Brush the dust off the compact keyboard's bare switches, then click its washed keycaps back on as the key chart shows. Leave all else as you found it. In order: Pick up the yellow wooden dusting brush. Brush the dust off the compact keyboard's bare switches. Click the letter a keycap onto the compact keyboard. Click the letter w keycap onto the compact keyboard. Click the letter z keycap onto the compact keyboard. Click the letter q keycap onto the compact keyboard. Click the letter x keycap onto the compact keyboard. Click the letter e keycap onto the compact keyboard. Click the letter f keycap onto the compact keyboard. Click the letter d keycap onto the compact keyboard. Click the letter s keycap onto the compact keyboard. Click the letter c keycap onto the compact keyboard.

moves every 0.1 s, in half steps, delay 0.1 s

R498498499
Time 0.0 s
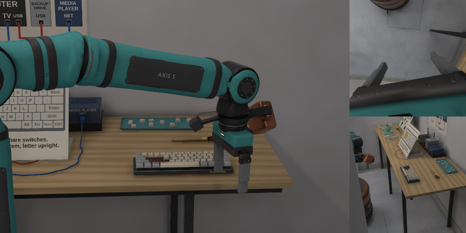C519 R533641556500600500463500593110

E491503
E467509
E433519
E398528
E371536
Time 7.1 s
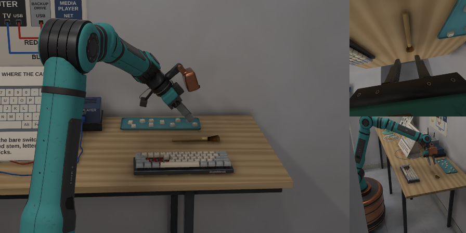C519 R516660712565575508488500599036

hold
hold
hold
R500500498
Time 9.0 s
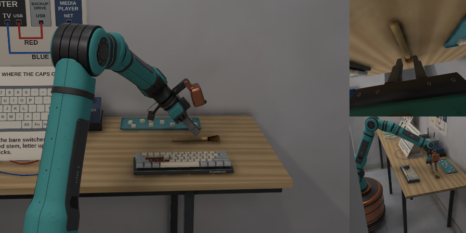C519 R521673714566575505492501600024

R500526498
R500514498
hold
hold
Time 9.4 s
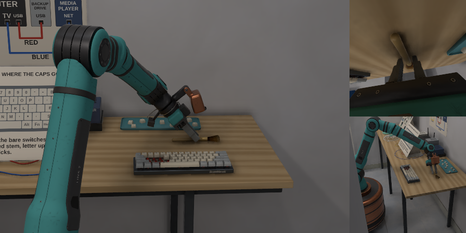C519 R521677715566575505492500600024

R500498498500500500497
R500498498500500500496
R500498498500500500497
hold
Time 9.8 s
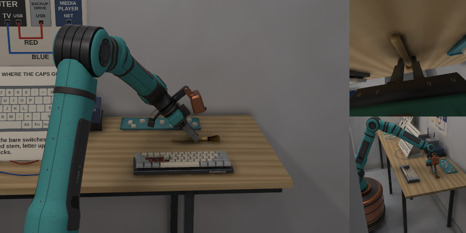C519 R521677715566575505492500600018

R500496498502500500497
hold
R500496496500500500497
R500496496500500500500
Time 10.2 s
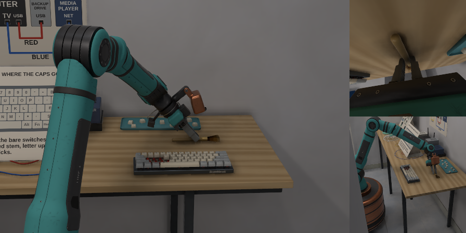C519 R521677715566575505492500600014

hold
hold
R500498498500500500493
hold
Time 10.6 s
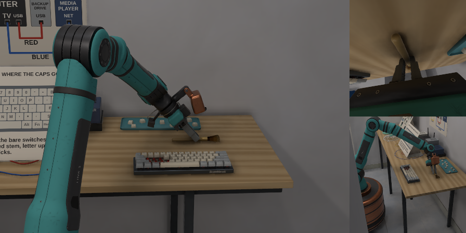C519 R521677714566575505492500600013

hold
hold
R500490498
R500476498
R500456498
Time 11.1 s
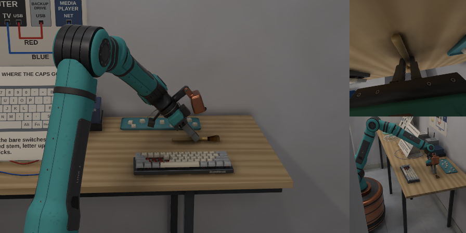C519 R521676715566575505492500600013

R500436498
R493430485501508508500
R481434462500524520500
R466440437501542536500
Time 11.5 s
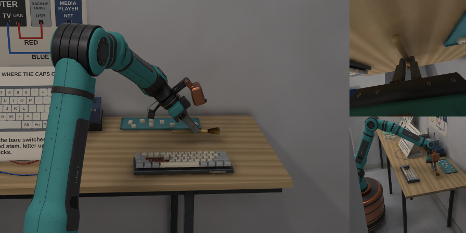C519 R520667713564577503496500600013

R454444416504558552500
R445442407511566562500
R441444405516572567500
R441446411522574565500
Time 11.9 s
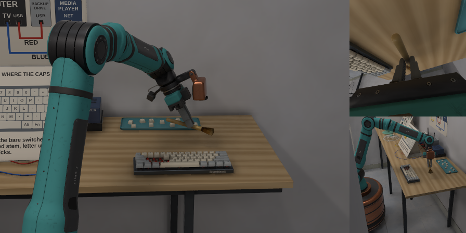C519 R513659700539592491527498596013

R441450417526574563500
R444456423532574560500
R448458428539574559500
R450462432546574554500
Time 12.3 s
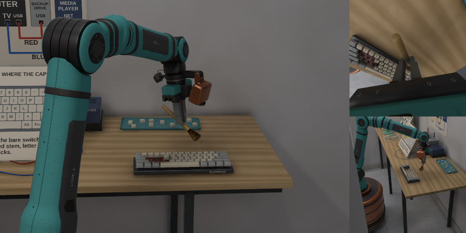C519 R504653689505600497562499579013

R452464433551574549500
R455466433554576542500
R456466428558576537500
R459470425561574531500
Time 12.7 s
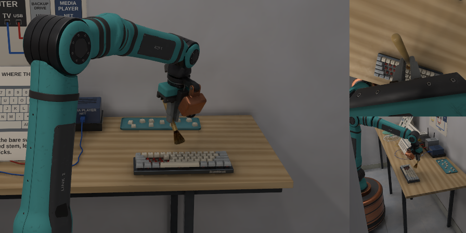C519 R497648679486595527587499549013

R462472424563570523500
R469482430556562518500
R477492442543550510500
R485500459529534507500
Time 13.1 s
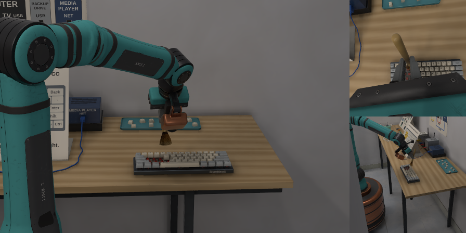C519 R492645668491581558599500516013

R492502476516520503500
hold
hold
hold
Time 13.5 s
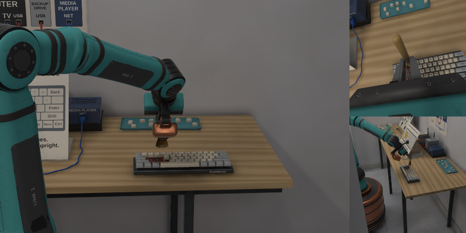C519 R491645666495577564600500507013

hold
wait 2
R500524500
R498548502
R492564501
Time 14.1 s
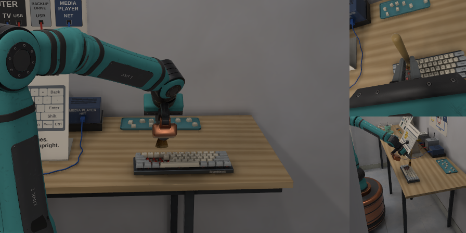C519 R491648666495577564600500507013

R482560501
R462540495
R446520492
R443506484
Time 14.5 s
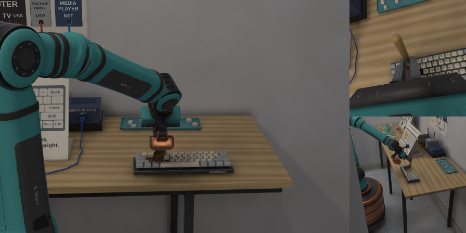C519 R487656666495577564600500507013

R451500478
R482500473
R512498471
R542498479
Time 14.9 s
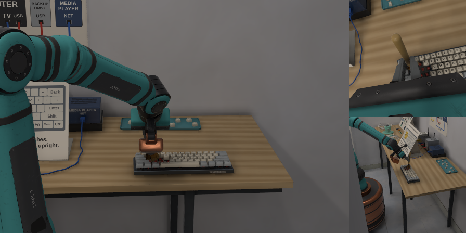C519 R482656662495576564600500507013

R561498488
R570498497
R570498499
R551498486
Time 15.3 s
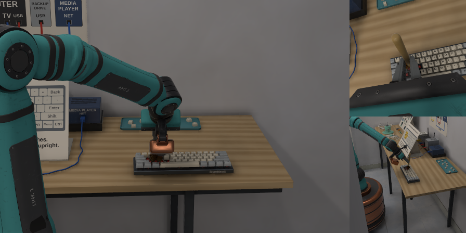C519 R492656661494577564600501508013

R526500472
R490498467
R462496471
R441498480
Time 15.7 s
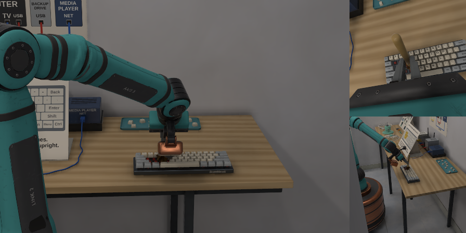C519 R494656658495576564600500507013

R437498485
R461498487
R495500490
R531498492
